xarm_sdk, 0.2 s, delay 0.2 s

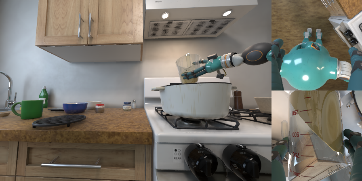R 330 -639 269, 95 -30 6, 25 66 -71, 107, tips 0 -62 149, 12 61 149, -12 63 148. L 300 -49 402, 0 0 -100, 0 -100 0, 126, tips 0 75 145, 12 -74 147, -12 -74 147. Camera 165 -60 111, 74 -67 7, -67 -74 0
right.set_servo_cartesian([329.6, -638.6, 268.9, -85.4, 44.7, -104.2])
right.set_gripper_position(722)
right.move_thumb(0.0, -61.9, 148.5)
right.move_index(11.5, 61.3, 149.3)
right.move_middle(-11.5, 63.3, 148.0)
left.set_servo_cartesian([300.3, -49.3, 402.4, 180.0, 0.0, 0.0])
left.set_gripper_position(850)
left.move_thumb(0.0, 75.2, 145.4)
left.move_index(11.5, -74.1, 146.5)
left.move_middle(-11.5, -74.1, 146.5)

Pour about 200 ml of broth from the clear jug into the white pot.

right.set_servo_cartesian([329.5, -638.3, 270.1, -85.1, 44.5, -104.0])
right.set_gripper_position(624)
right.move_thumb(0.0, -33.9, 150.3)
right.move_index(11.5, 39.3, 152.3)
right.move_middle(-11.5, 44.1, 151.4)
left.set_servo_cartesian([300.2, -48.8, 402.5, 180.0, 0.0, 0.0])
